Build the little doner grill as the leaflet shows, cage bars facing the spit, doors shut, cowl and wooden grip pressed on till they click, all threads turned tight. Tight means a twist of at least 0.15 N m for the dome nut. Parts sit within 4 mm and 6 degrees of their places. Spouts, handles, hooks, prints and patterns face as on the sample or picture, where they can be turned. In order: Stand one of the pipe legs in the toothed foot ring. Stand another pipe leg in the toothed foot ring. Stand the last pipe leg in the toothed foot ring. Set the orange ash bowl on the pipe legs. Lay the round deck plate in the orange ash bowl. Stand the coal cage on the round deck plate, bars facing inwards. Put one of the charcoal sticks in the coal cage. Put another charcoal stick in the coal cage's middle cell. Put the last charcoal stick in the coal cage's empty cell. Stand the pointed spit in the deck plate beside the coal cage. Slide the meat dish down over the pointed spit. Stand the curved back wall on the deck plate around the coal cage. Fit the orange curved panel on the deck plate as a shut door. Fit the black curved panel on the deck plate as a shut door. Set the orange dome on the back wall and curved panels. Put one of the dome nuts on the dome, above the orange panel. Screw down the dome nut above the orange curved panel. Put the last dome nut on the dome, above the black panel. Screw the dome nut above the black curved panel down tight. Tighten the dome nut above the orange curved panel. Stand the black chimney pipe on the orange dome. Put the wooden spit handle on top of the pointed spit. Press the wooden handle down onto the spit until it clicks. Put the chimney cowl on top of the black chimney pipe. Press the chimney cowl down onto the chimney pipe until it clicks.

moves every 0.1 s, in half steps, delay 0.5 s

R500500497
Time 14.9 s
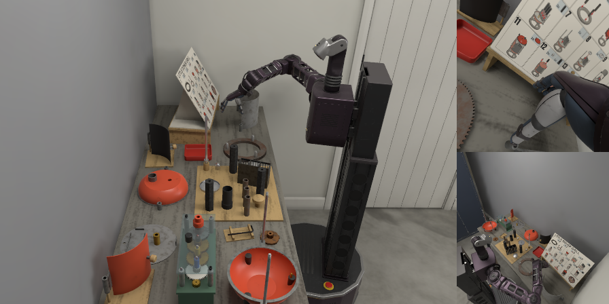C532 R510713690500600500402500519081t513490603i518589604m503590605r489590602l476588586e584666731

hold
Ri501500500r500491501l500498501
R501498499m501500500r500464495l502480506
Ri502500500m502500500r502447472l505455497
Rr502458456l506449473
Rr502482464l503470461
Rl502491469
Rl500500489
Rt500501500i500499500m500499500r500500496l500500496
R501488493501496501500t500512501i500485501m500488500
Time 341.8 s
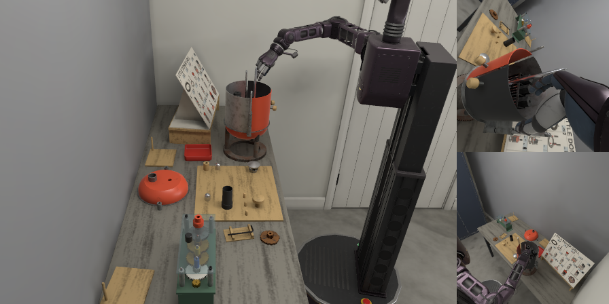C532 R541658670463592513452493413057t512505605i520573606m505577605r492534556l482533550e628615710

R442472499493526484500
R453478499494520489500
R466482497494514492500
R480488497497508494500
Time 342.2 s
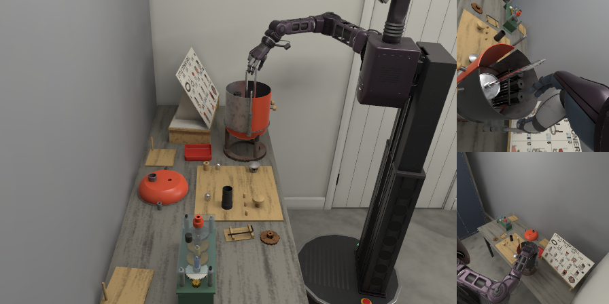C532 R532651670479597515437498422052t513508605i520572606m505573605r492534555l482533550e618610706

hold
R500496497
hold
hold
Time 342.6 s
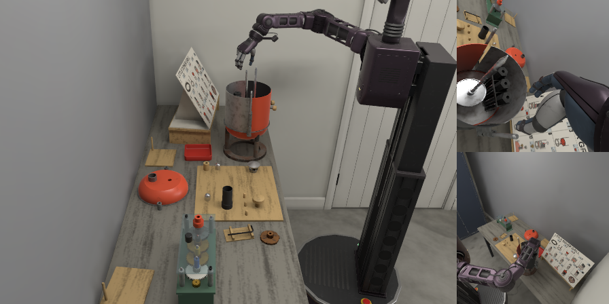C532 R521646670492599512425502434054t512506605i520573606m505573605r492534555l482533550e605605699

hold
B503502502
B510508505
B518516510
B527523514
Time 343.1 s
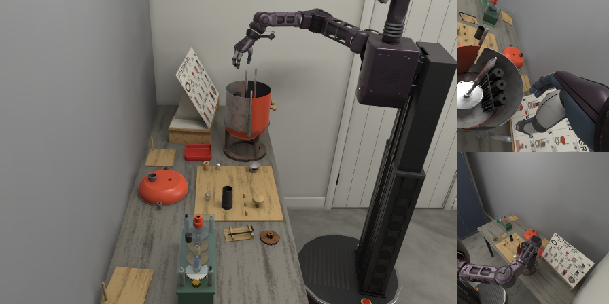C532 R520645670494599511424503435054t512506605i520573606m505573605r492534555l482533550e602605697

B534529519
B541535522
B545540525
B549543527
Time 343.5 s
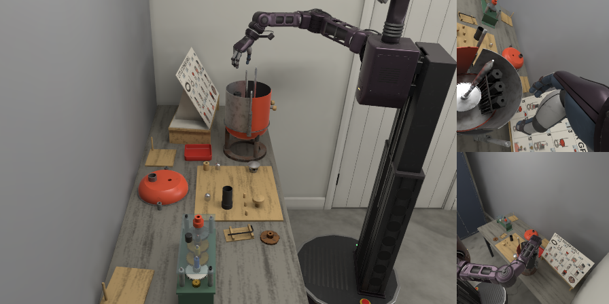C532 R517645668494599511424502435054t512506605i520573606m505573605r492534555l482533550e600605696

B552546529
B553547530
B552546529
B550544528
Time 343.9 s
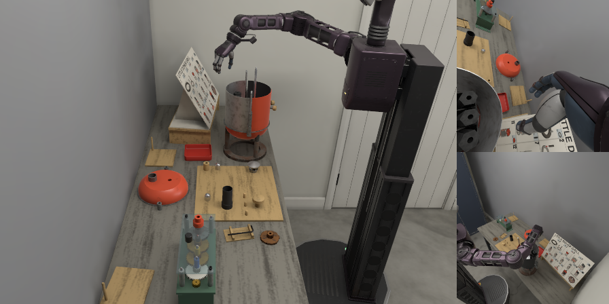C532 R496645649493599511428503430054t512506605i520573606m505573605r492534555l482533550e580605684

B547541526
B544539524
B538533521
B533528518
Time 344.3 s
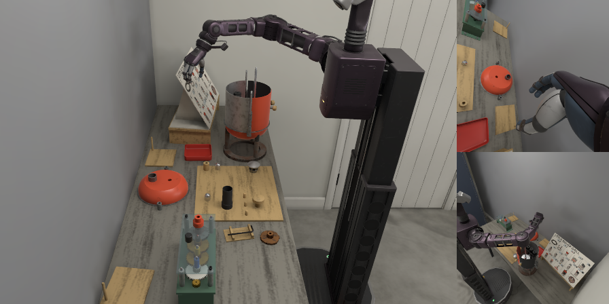C532 R466646620493599510434503425054t512506605i520573606m505573605r492534555l482533550e548605663

B525521514
B517514509
B508507504
hold
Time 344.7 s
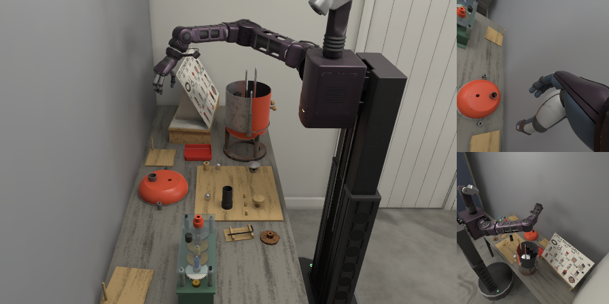C532 R443646593492599510440503420054t512506605i520573606m505573605r492534555l482533550e521605641

hold
hold
hold
hold
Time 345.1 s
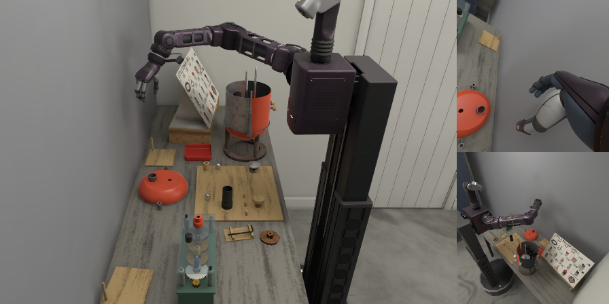C532 R432646578492599509443503418054t512506605i520573606m505573605r492534555l482533550e506605628

hold
hold
hold
R503514494500506500500
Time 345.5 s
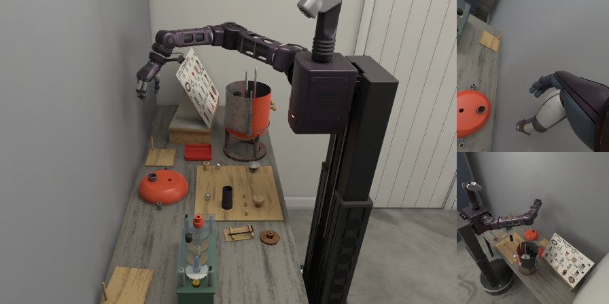C532 R433645580491599509443503418054t512506605i520573606m505573605r492534555l482533550e506605627

R501532490500512500500
R500556486500520497500
R500572486499526496500
R500586483499532496500
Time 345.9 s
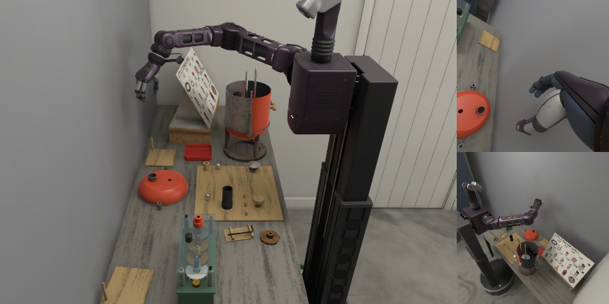C532 R432645579492599509443503418054t512506605i520573606m505573605r492534555l482533550e505605627

R499592482499536496500e484526484
R497598480499536496500e482528479
R499600482499536496500e480530477
R499602484499536496500
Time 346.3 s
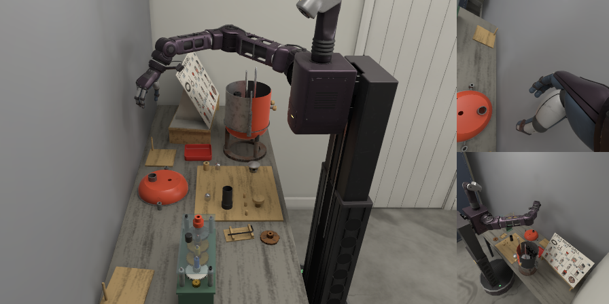C532 R432654577494599510435504424054t512506605i520573606m505573605r492534555l482533550e505607627

R499602487496538496500
R497604489496538499500
R499602490494536500500
R500604492494536503500
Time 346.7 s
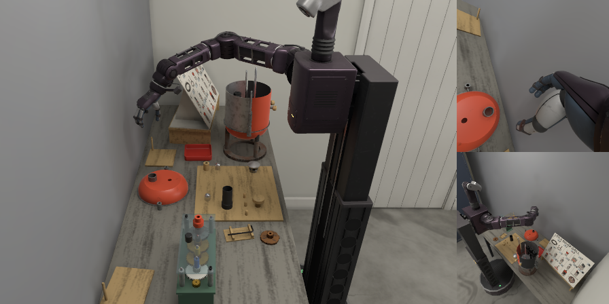C532 R431673574500600509419505442054t512506605i520573606m505573605r492534555l482533550e502612624

R501602496494536503500e496564467
R503594497496532504500
R501582499497528503500
R501562499497522503500
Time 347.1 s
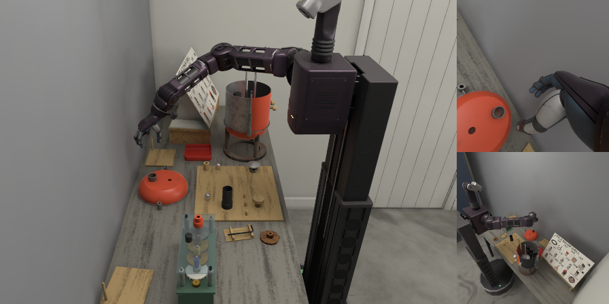C532 R431694572505600507407507464054t512506605i520573606m505573605r492534555l482533550e499621618

R501542499499514501500
R501518499500508503500
R501504499
R503498497500500500500
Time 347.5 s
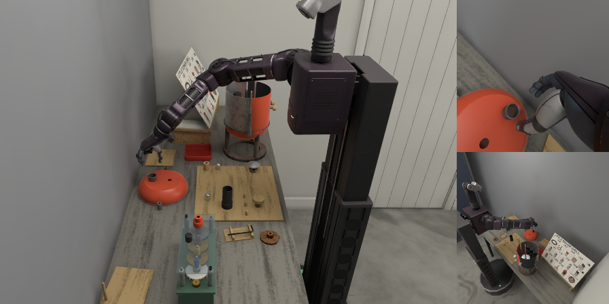C532 R431714571504600502401504487054t512506605i520573606m505573605r492534555l482533550e498634611

hold
R501498499
hold
R503504497
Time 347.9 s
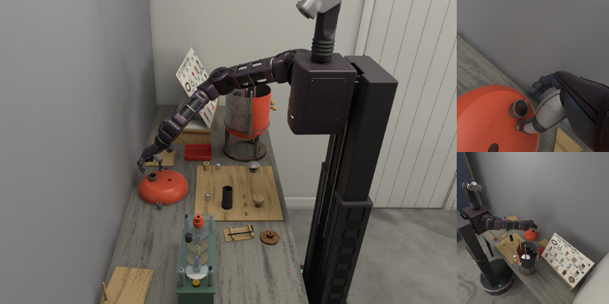C532 R430722571503600500400503496054t512506605i520573606m505573605r492534555l482533550e498642607

R501514496
R500526494
R500532497
R501530499
R501526499
